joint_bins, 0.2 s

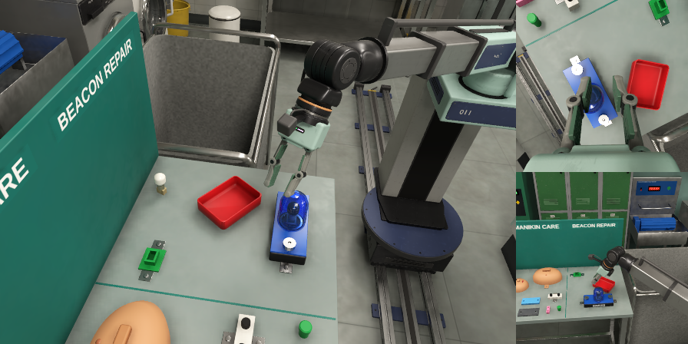R joints 44 101 166 170 6 -73 159, 708 -600 151, 42 -26 -87, -41 -91 7, 30. Torso joints 563. Camera 1228 -602 651, -73 -6 -68, -13 99 6

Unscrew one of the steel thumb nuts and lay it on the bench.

122 124 143 143 120 101 139 79 128
